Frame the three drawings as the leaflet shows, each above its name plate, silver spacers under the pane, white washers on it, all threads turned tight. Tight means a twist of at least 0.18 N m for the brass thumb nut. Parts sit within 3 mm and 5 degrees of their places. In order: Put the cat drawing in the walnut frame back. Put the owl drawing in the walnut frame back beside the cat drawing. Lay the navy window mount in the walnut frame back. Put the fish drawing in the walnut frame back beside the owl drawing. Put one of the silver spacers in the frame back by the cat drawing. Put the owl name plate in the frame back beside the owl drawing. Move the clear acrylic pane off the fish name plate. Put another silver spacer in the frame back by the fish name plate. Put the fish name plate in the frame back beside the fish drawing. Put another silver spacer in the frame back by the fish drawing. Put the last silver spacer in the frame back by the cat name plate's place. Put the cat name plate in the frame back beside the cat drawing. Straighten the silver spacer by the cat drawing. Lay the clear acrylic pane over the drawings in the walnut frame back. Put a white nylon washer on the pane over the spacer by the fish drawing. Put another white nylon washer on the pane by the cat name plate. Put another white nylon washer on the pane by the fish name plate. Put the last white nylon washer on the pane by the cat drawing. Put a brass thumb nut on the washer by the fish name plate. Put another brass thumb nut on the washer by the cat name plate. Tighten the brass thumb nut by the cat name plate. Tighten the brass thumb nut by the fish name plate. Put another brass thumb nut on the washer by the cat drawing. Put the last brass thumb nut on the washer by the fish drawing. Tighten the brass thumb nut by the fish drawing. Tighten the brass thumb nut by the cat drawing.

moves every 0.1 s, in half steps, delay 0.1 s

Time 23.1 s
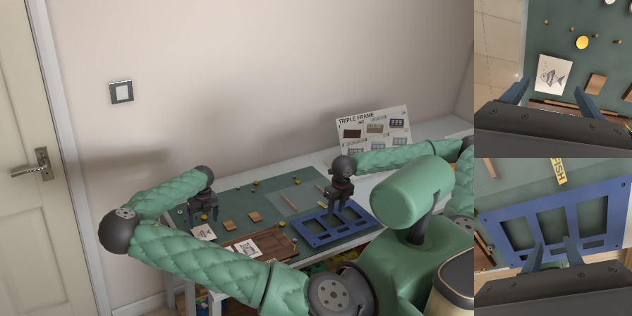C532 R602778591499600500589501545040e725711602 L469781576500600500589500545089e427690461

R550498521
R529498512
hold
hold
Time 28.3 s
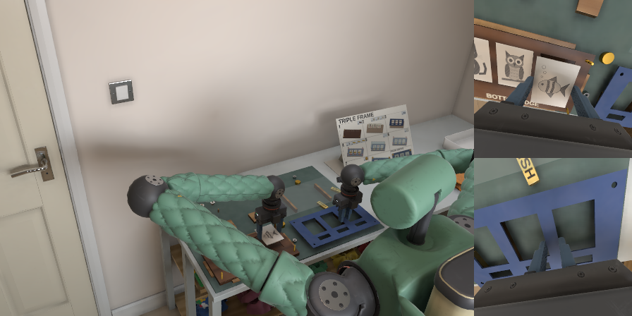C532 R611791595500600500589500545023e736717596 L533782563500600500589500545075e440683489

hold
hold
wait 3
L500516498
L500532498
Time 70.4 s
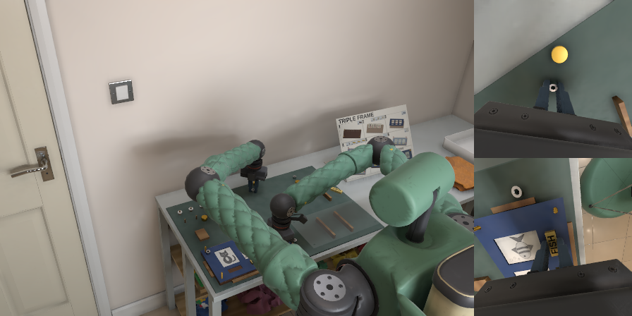C532 R540791548500600500546500411017e644720616 L521795648500600500595500469014e475704534

hold
hold
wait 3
R500484498 L500482498
R500460498 L500458498
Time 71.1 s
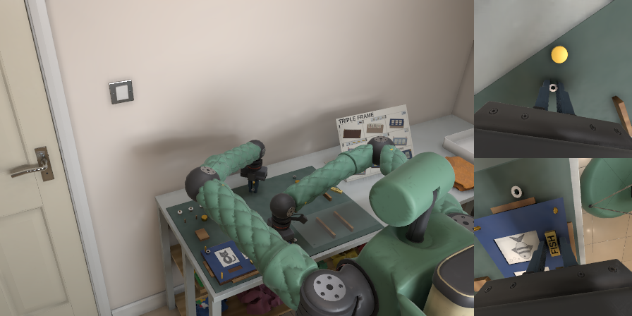C532 R540791548500600500546500411027e644720616 L521795648500600500595500469014e475704534

R507440507500502500503 L499432494e506480503
R517432522500506500500e536462505 L496416487e501468496
R534446547500512500500 L486426466500504500500e481470479
R549470573500520500500 L473450434500512500500e452476455
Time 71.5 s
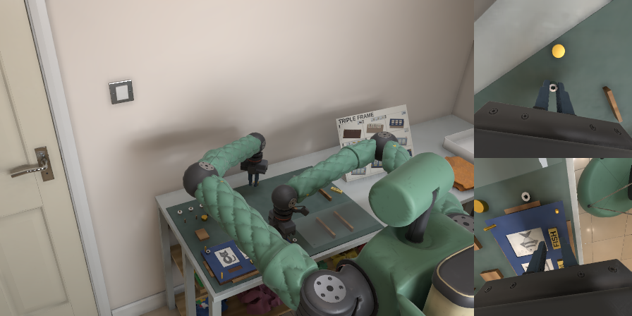C532 R542781550500600500544500410029e647714616 L520783647500600501595500469014e473697532

R559494589500524500500 L462478406498518500500e433492441
R560502597500526498500 L458492393498518500500e427496430
R556504594500524498500 L464500390498518498500e431498428
R550502596500524500500 L471500387498520498500
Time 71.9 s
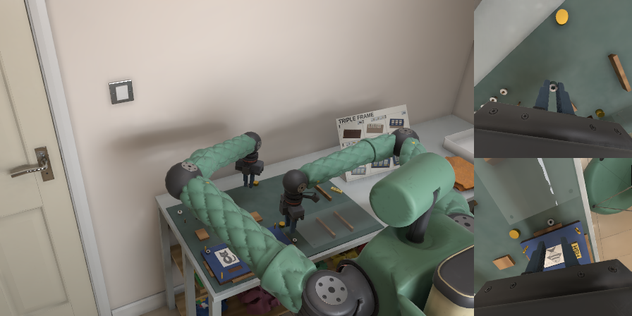C532 R553778568500600500529500404030e668712617 L514777630499600501591501459014e460691518

R549500601500526500500 L480500382498522500500
R545502601502526500500 L492500382500524500500e447502430
R541502602502526500500 L504500383498524500500e454500435
R536502604500524498500 L516500385498524500500e463504445
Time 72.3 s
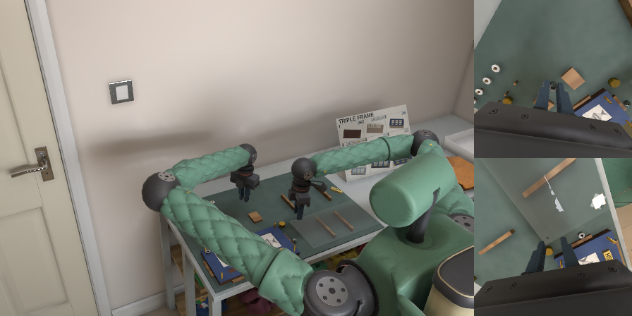C532 R563778588500600500511500401030e686713615 L510777607500600501584501446014e446689501

R532502605500524498500 L529502389498524500500e472502454
R526502606502526500500 L543502393500526500500e479502463
R522502608502526500500 L558500401498526500500e487502478
R520502610500526500500 L571502405498524500500e497500494
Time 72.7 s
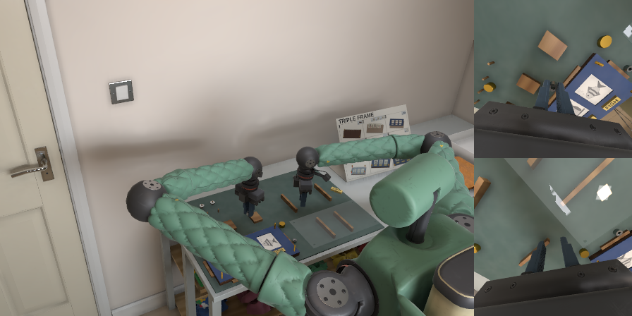C532 R570779611500600500493500400030e696713613 L515778584500600501573501432014e439687489

R514502609500526500500 L580502416498522500500
R509502610502526500500 L587500423500522500500
R503500609502524500500e475504507 L592498432500522500500e521500537
R500500607502524500500e466502510 L597500440500520500500e530498550
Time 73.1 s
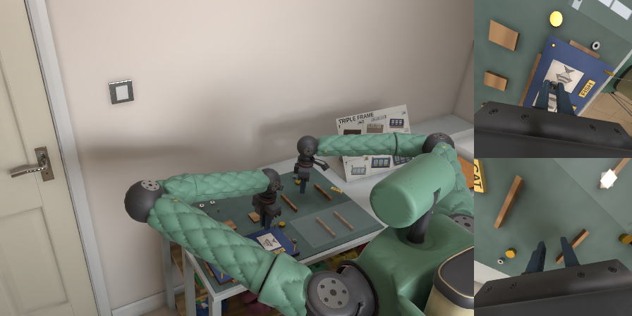C532 R573780634500600499474499403030e697714613 L531778566500600501561501420014e439686488

R495498608502526500500 L598500447498518498500e535498557
R491502610502526500500 L591500454498516498500
R488500603502522500500 L574498464500514500500
R485500595502520498500 L554498473500510500500
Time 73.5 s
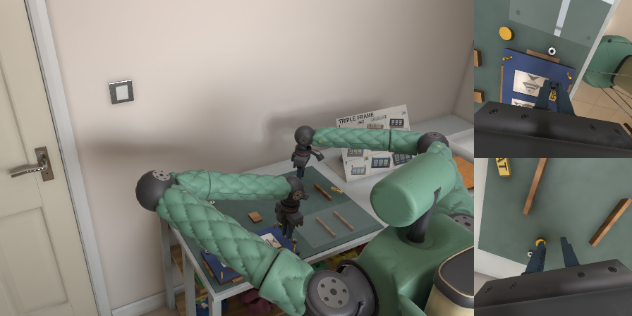C532 R573781657500600499458499409030e692714614 L550779556500600500550500413014e445684499

R486496573502516498500 L533498482
R489496551502512500500 L513498492500502498500
R492494529502508500500
R496496512
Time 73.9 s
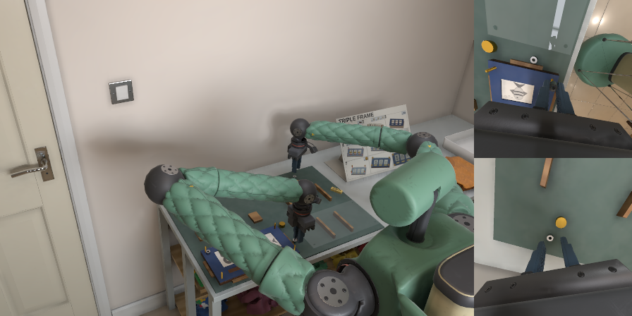C532 R571782674500600499447499415030e683715616 L558779552500600500545500411014e449684504

hold
hold
hold
hold
R496494497
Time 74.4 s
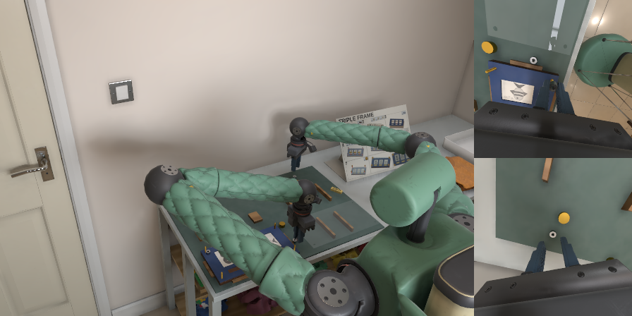C532 R570782676500600500445500416030e682715616 L558779552500600500545500411014e449684504

hold
hold
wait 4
R501516496 L493504493
R501534496 L487512490
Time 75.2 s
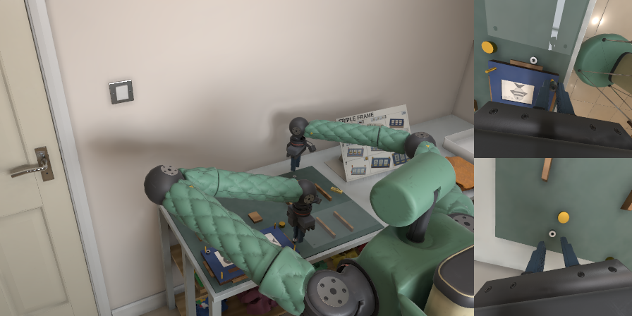C532 R570782676500600500445500416030e682715616 L558779552500600500545500411014e449684504

R503546496 L483514490
R500544498 L487512492
R500538498 L491510495
R500528498 L497510496
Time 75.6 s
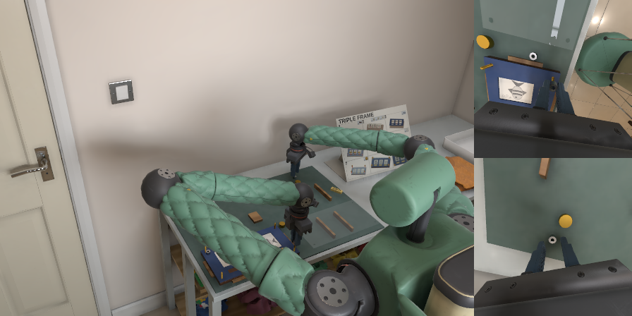C532 R570790676500600500445500416030e681719616 L556782551500600500545500411014e447686502

R500514498 L500508498e499508504
L500508498
hold
hold
